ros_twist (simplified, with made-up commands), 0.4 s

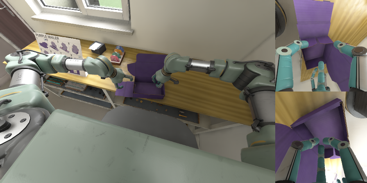R 507 -16 121, 16 19 -97, -72 70 2, 12, tips 0 -14 147, 12 7 147, -13 7 147. L 444 205 152, 41 -21 -89, 69 71 16, 74, tips 0 45 147, 39 -22 146, -39 -22 146. Base. Head 15 59. Camera 92 19 660, 49 13 -86, 26 -97 0

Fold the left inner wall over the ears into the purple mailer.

right_twist: {linear: {x: 0.011, y: 0.043, z: -0.039}, angular: {x: -0.24, y: 0.08, z: 0.49}}
right_gripper: {position: 0.013}
right_thumb: {thumb_x: 0.000, thumb_y: 0.000, thumb_z: 0.000}
right_index: {index_x: 0.000, index_y: 0.000, index_z: 0.000}
right_middle: {middle_x: 0.000, middle_y: 0.000, middle_z: 0.000}
left_twist: {linear: {x: 0.007, y: 0.003, z: 0.004}, angular: {x: -0.02, y: -0.10, z: 0.06}}
left_gripper: {position: 0.074}
left_thumb: {thumb_x: 0.000, thumb_y: 0.000, thumb_z: 0.000}
left_index: {index_x: 0.000, index_y: 0.000, index_z: 0.000}
left_middle: {middle_x: 0.000, middle_y: 0.000, middle_z: 0.000}
cmd_vel: {linear: {x: 0.000, y: 0.000}, angular: {z: 0.000}}
head: {pan: 0.00, tilt: 0.00}
